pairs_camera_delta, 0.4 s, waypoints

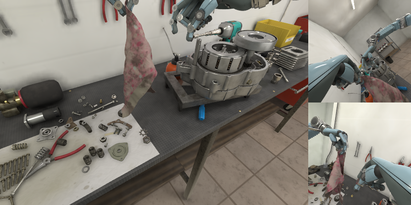R 78 -187 417, -43 80 42, -72 -59 38, 9, tips 16 66 127, 17 114 128, 1 70 81, -12 63 72, -22 61 63. L -61 -214 350, 28 56 78, -81 58 -12, 0, tips 16 -78 126, 19 -89 127, 7 -72 68, -10 -65 58, -22 -63 51. Head -19 41. Camera 1357, 0 -75 -66

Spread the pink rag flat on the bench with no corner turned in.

R: position x=-14 y=+1 z=+10 rotation rx=-6.8 ry=-5.3 rz=-2.1 grip=-1 thumb thumb_x=+0 thumb_y=+0 thumb_z=+0 index index_x=+0 index_y=-1 index_z=+0 middle middle_x=+1 middle_y=+0 middle_z=+0 ring ring_x=-1 ring_y=+0 ring_z=+0 little little_x=+2 little_y=+0 little_z=+0 | L: position x=-2 y=-7 z=+3 rotation rx=+7.0 ry=+6.3 rz=+13.0 thumb thumb_x=+2 thumb_y=-16 thumb_z=-7 index index_x=+2 index_y=+17 index_z=-8 middle middle_x=+0 middle_y=+3 middle_z=-1 ring ring_x=+0 ring_y=+0 ring_z=+0 little little_x=+1 little_y=+1 little_z=+0
